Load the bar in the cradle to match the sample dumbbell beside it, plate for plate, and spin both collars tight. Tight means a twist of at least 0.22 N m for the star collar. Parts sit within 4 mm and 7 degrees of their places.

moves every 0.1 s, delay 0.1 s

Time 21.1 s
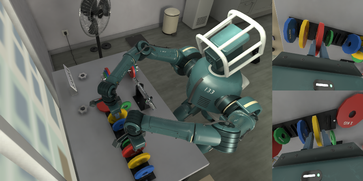C549 R475700381512599505457500590028e507643444 L498695336500600500457500590013e571635318

R501500501498500504500
R502500502495500511500
R503499502491500519500
R504499502488500524500
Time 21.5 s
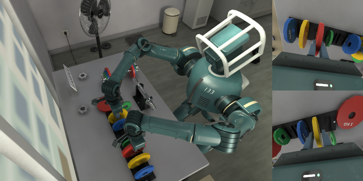C549 R476701381502600501457500590028e507640448 L498695336500600500457500590013e571635318

R504500502487500526500
R505501503487499526500
R505501502487499525500e510483523
R505501502488500524500e507489518
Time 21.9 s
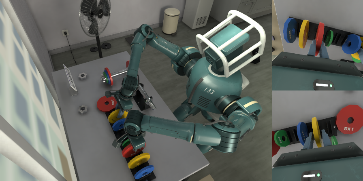C549 R477701382465592484456500590028e511630462 L498695336500600500457500590013e571635318

R504501501489500521500e502497512
R503501501490500518472e497504509
R502500500493500512500
R501500500497500506500
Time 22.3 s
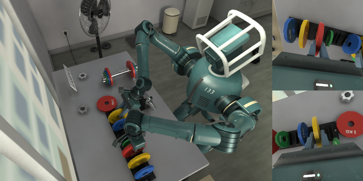C549 R479702383442576471456501590018e512628468 L498695336500600500457500590013e571635318

hold
hold
R500498500501500498500
R499495500503500494500
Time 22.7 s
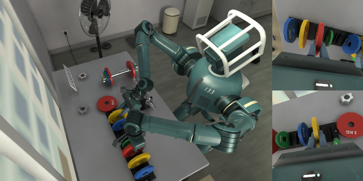C549 R479702383440574470456500590012e512628468 L498695336500600500457500590013e571635318

R499494500506500488500
R497492500509500483500
R497492499511500479500
R497494498512500476500
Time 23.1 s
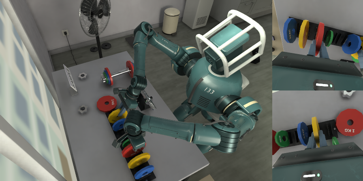C549 R478701383457588479457500590012e511630467 L498695336500600500457500590013e571635318

R497496498512500475500
R496496498512500475500
R496493498512500476500
R496494498512500477500
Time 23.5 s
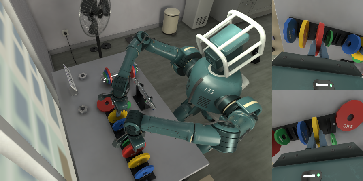C549 R476700382493600496457500590012e507637457 L498695336500600500457500590013e571635318

R496496498510500480500
R497500499508500483500
R498500500506501488500
R499501500504501493518
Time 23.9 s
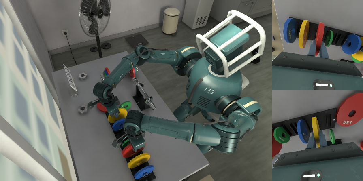C549 R475700381521597510456500590012e506647440 L498695336500600500457500590013e571635318

R500502501
hold
R500502501500500500500
hold
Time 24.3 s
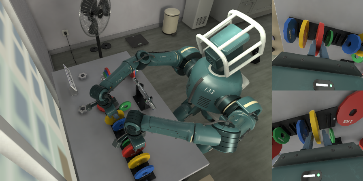C549 R475701381525596512457500590030e507651435 L498695336500600500457500590013e571635318

R500495500500500501500
R499488500499500503500
R499480500497500507500
R500475500495500510500
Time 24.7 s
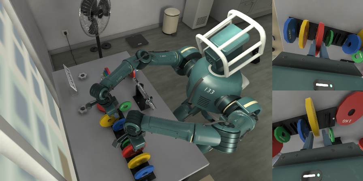C549 R474698381522597511456500590030e507650435 L498695336500600500457500590013e571635318

R501474501493500512500
R502477501493500513500
R502484501495500510500
hold
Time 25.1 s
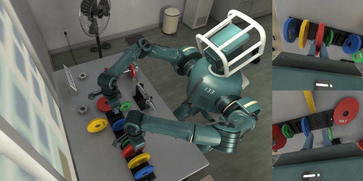C549 R475688381505600502456500590030e508640445 L498695336500600500457500590013e571635318

hold
hold
hold
hold
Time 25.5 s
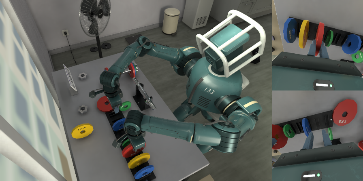C549 R475687381504600502456500590030e508638447 L498695336500600500457500590013e571635318

hold
hold
hold
hold
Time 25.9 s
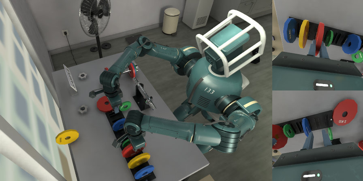C549 R475687381504600502456500590030e508638447 L498695336500600500457500590013e571635318

hold
hold
hold
hold
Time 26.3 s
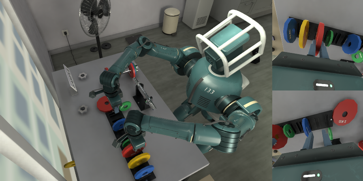C549 R475687381504600502456500590030e508638447 L498695336500600500457500590013e571635318

hold
hold
hold
hold
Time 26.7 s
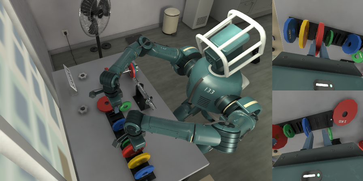C549 R475687381504600502456500590030e508638447 L498695336500600500457500590013e571635318

hold
hold
hold
hold
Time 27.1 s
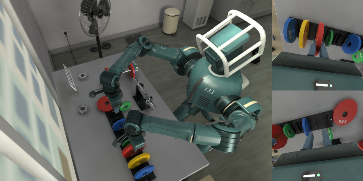C549 R475687381504600502456500590030e508638447 L498695336500600500457500590013e571635318

hold
hold
hold
hold
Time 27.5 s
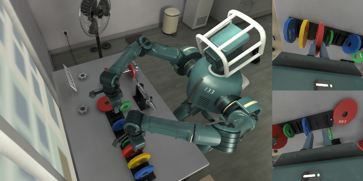C549 R475687381504600502456500590030e508638447 L498695336500600500457500590013e571635318

hold
hold
hold
hold
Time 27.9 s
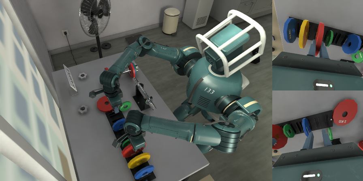C549 R475687381504600502456500590030e508638447 L498695336500600500457500590013e571635318

hold
hold
hold
hold
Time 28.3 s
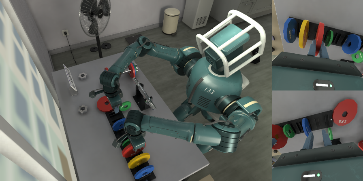C549 R475687381504600502456500590030e508638447 L498695336500600500457500590013e571635318

hold
L500495500
L501486500
L502477502
R501499501 L509475506
L518482512
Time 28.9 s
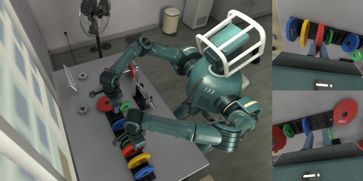C549 R475687381504600502456500590030e508638447 L499691336500600500457500590013e572634319

L529488523
L537491534e524481496
L539495543e521481501
Re502497500 L536499547e514483506
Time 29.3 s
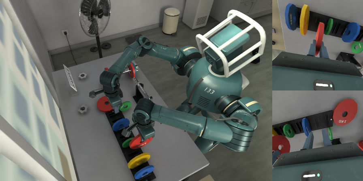C549 R475687381504600502456500590030e508638447 L509686345500600500457500590013e579628317

L529504551e505486512
L524507554e497488518
L520509556e491490523
L517509553e489491525
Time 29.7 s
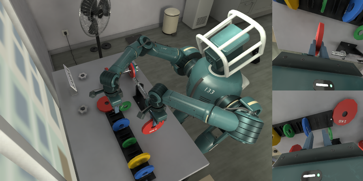C549 R475687381504600502456500590030e509638447 L522689365500600500456500590013e582622321

L513507544e489493523
L509505532e492495518
L504501517e496497510
Le499499504
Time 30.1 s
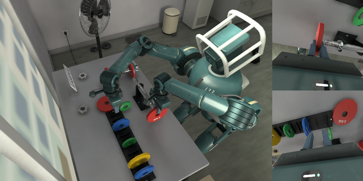C549 R475687381504600502456500590030e509638447 L529693384500600500456500590013e578618331

hold
L500497500
L500497501
L498499504
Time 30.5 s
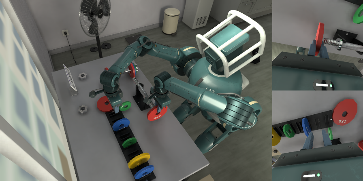C549 R475687381504600502456500590030e509638447 L529693385500600500456500590013e578619331

L496500508
L495500509
L496498509
L496497508
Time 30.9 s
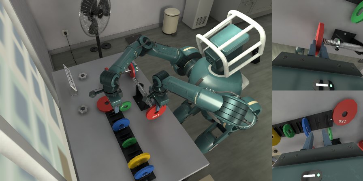C549 R475687381504600502456500590030e509638447 L527694388500600500456500590013e576619334

L496497509
hold
hold
L500497500
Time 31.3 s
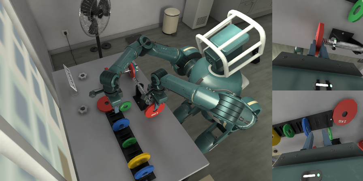C549 R475687381504600502456500590030e509638447 L526694390500600500456500590013e574620336

hold
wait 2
R500492500499500501500 L497497507
R500484500499500502500 L493497515
R500480500499500503500 L491497521e490501519
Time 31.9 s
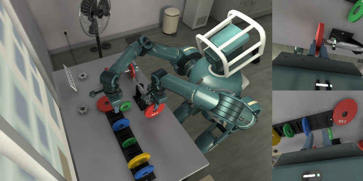C549 R475686381503600501456500590030e509637447 L525694391500600500456500590013e573620337

R500483500 L491497521e491501519
R500489500 L492497517e492501516
R500496500500500501500 L493497514e493502512
L496498509e496502508
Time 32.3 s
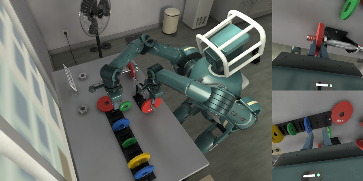C549 R475679381501600500456500590030e510635447 L522694399500600500456500590013e569621344

L498499505e498501505
Le499500502
L500502501501500500510
hold
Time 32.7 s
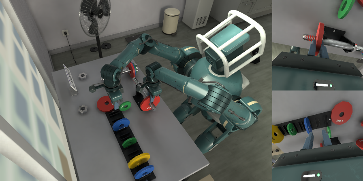C549 R475679381500600500456499590030e510634447 L521694402500600500456500590013e568621347

L500502500500500500500
hold
L500499500
L501491500
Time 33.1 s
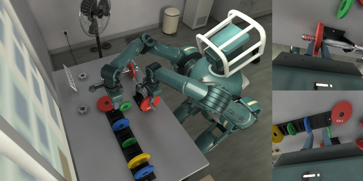C549 R475679381500600500456499590030e510634447 L520695402500600500456500590023e568621347

L501481500
L501476499
L501475497
L504478491e511492495
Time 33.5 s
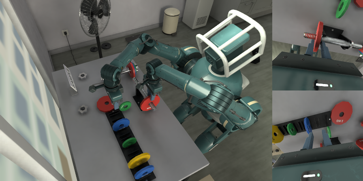C549 R475679381500600500456500590030e510634447 L521688402500600500456500590023e569620346

L509483483e515491488
L511487479
L510490480
L506495488
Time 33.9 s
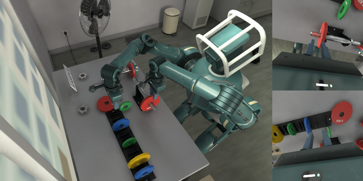C549 R475679381500600500456500590030e510635447 L523681396500600500456500590023e575617342

hold
hold
hold
hold
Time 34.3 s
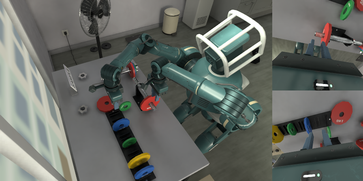C549 R475679381500600500456500590030e510635447 L525679393500600500456500590023e576616339

hold
R499500500
L499500499
R499501499
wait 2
